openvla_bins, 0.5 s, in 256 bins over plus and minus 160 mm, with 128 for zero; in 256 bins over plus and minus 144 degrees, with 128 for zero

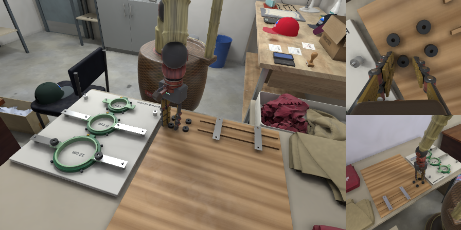R -7 30 787, -4 77 64, 79 41 -44, 38. Base. Camera 559, 4 -77 -64

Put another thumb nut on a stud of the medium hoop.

128 128 128 128 128 128 33 128 128 128
